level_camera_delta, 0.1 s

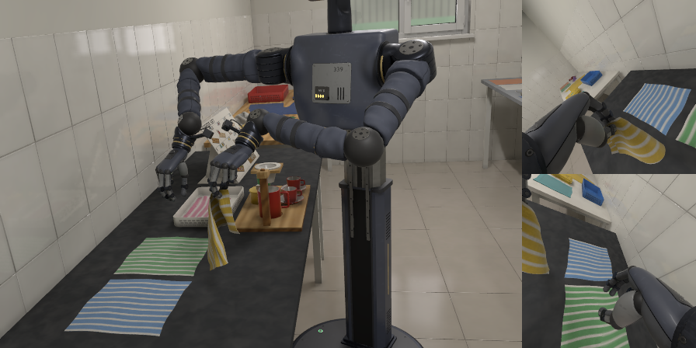R -293 495 1400, 5 100 -7, -66 -2 -75, 30, tips 15 25 124, 24 69 125, 6 70 125, -10 40 66, -22 39 60. L -146 439 1229, -23 96 -14, 60 26 76, 0, tips 16 -42 122, 22 -57 125, 8 -54 123, -10 -43 56, -22 -42 51. Base. Camera 706, -3 31 95, 100 8 0

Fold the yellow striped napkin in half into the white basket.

R501504495500499500499t500500500i500499500m500500500r500500500l500500500 L500508499501500499500t503475487i498516493m498511494r500500500l500500500 B500500500
